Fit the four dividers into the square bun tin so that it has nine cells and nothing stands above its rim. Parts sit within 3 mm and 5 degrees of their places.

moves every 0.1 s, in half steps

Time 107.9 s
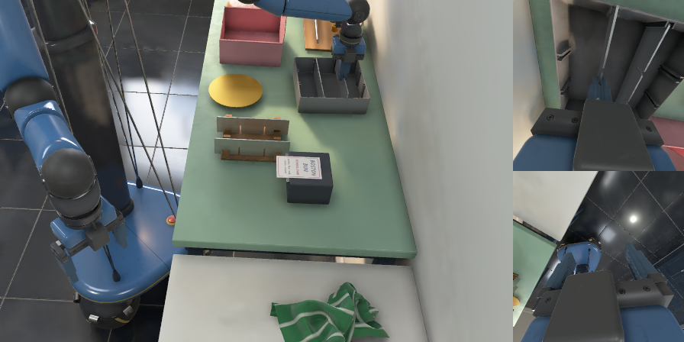C547 R434696373500600500429500429094e395659440 L580732568500600500400500498002e502654562

L500526500
L500518500
L500510500
hold
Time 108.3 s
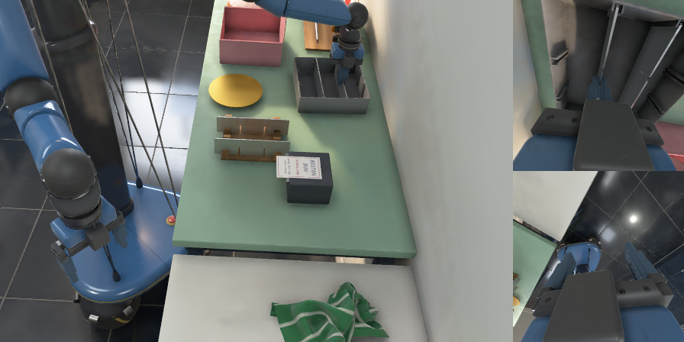C547 R434696373500600500429500429094e395659440 L580735568500600500400500498002e504652562

L500502500500500500515
hold
hold
hold
hold
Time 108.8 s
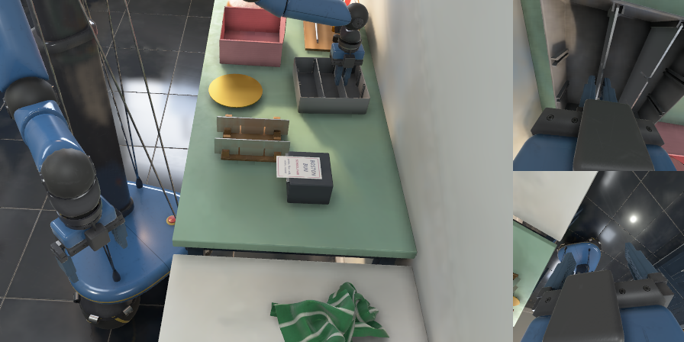C547 R434696373500600500429500429094e395659440 L580736568500600500400500498017e504652562

hold
hold
hold
hold
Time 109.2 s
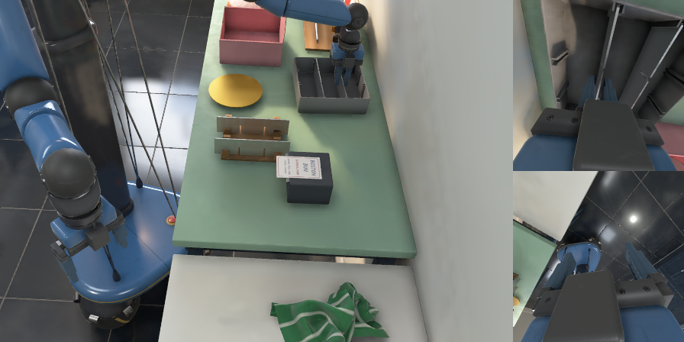C547 R434696373500600500429500429094e395659440 L580736568500600500400500498017e504652562

hold
L500486500500500500511
L500470500
L498448498500498500500
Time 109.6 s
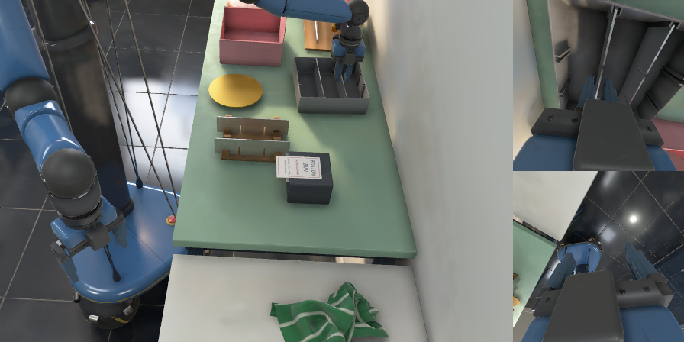C547 R434696373500600500429500429094e395659440 L580733568500600500400500498018e503653562

L492432492500496500500
L475440477500486500500
L458456458500476502500
L439478439500466502500
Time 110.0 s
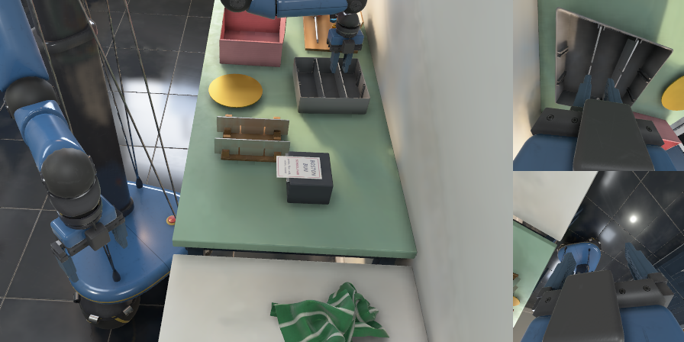C547 R434696373500600500429500429094e395659440 L573719561500600500401500485028e495659559

L425494425500458500500
L416500418500452500500
L416500416500452502500
L416500416500452502500
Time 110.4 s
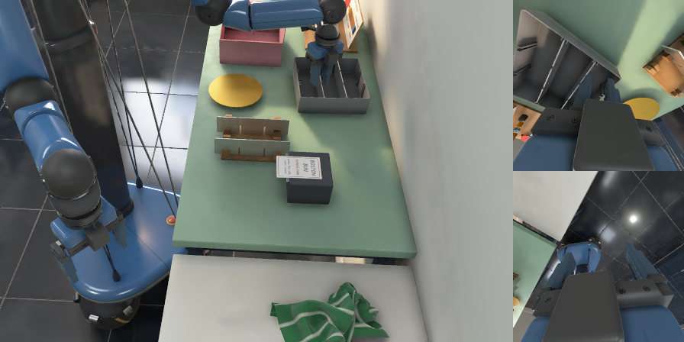C547 R434696373500600500429500429094e395659440 L556719543500600501413500452028e478666554

L416502418498452500500
L416502418498452500500
L418502418500452502500
L418500418500452502500
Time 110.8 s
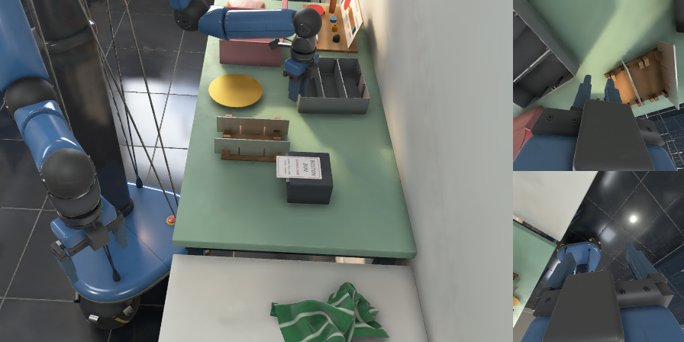C547 R434696373500600500429500429094e395659440 L540719527500600500432500427028e464670552

L416500416498452500500
L416500416498452500500
L418502418498452502500
L420502419500454502500
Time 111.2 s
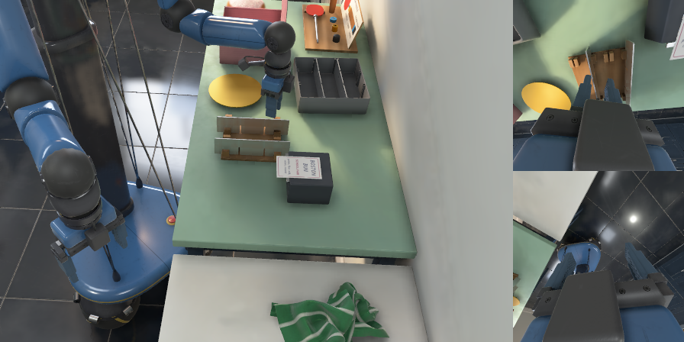C547 R434696373500600500429500429094e395659440 L520719507500600500467500406028e455671552

L422500421500456502500
L433500431498462500500
L446502446498468500500
L462502464498478502500
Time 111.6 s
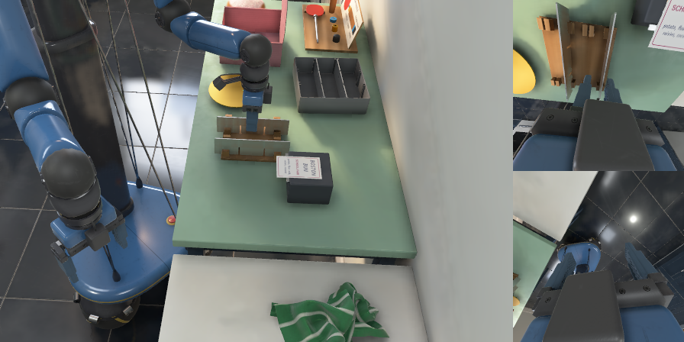C547 R434696373500600500429500429094e395659440 L506719494500600500493500400028e452672552

L479500477500488502500
L491500488500494500500
hold
hold
hold
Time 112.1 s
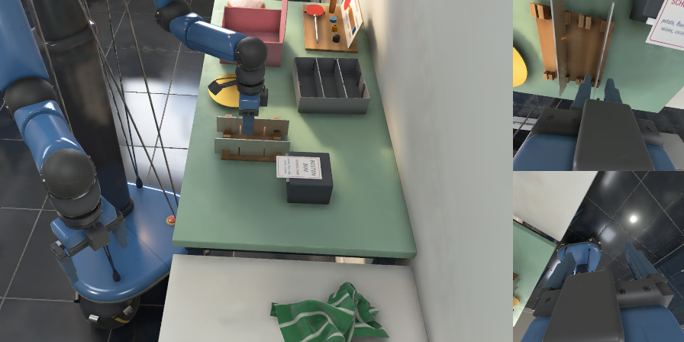C547 R434696373500600500429500429094e395659440 L504719491500600500497500400028e453672551

L506512500500500500489
L514526499
L516538499
L514546499
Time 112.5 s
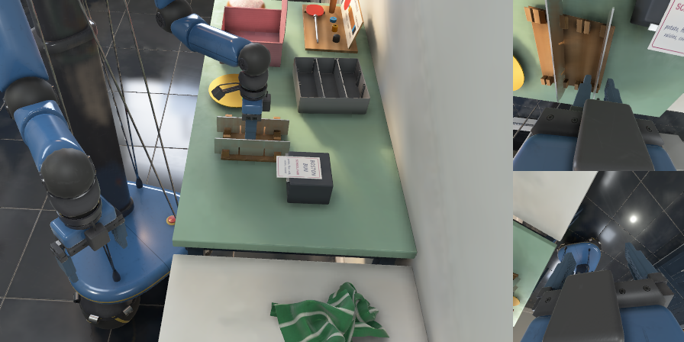C547 R434696373500600500429500429094e395659440 L507724491500600500497500400028e453672551

L508546500498500500500
L504540500
L500530502
L500520500
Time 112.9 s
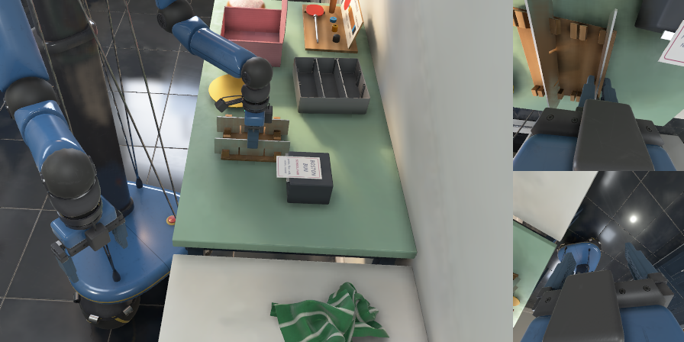C547 R434696373500600500429500429094e395659440 L508733491500600500497500400017e454671550

hold
hold
L500500500500500500483
hold
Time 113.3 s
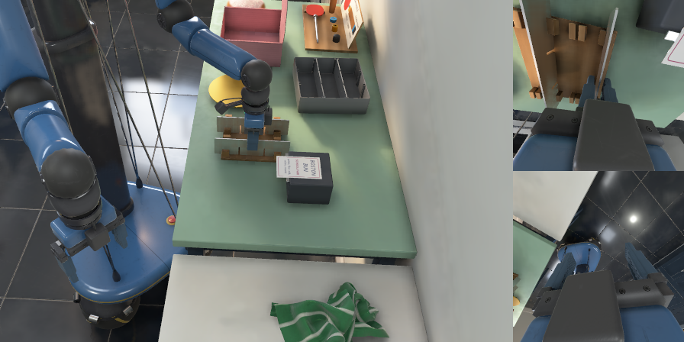C547 R434696373500600500429500429094e395659440 L508735491500600500497500400017e454671550

hold
hold
hold
hold
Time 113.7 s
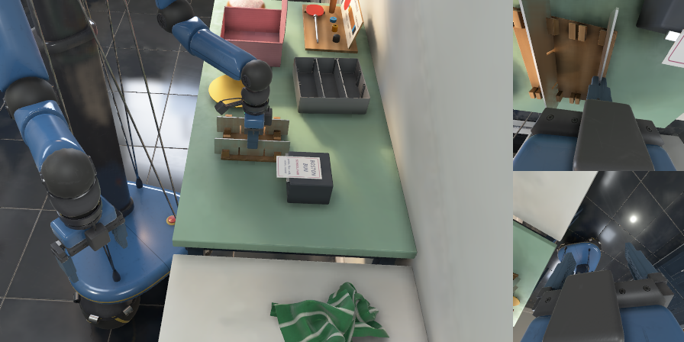C547 R434696373500600500429500429094e395659440 L508735491500600500497500400002e454671550

hold
hold
L500486502
L500470502
L500446500
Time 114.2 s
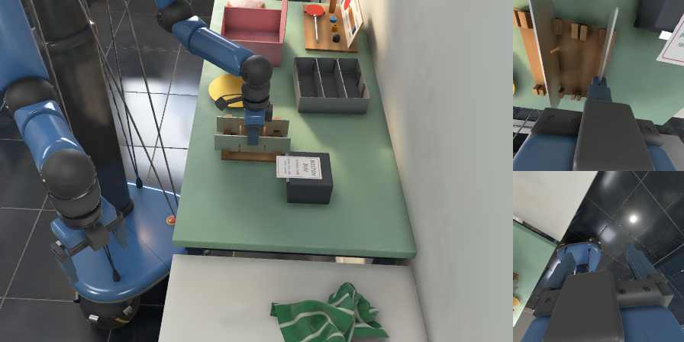C547 R434696373500600500429500429094e395659440 L508730491500600499497499400002e454671550

L500428500
L504428506
L513444513
L529466531
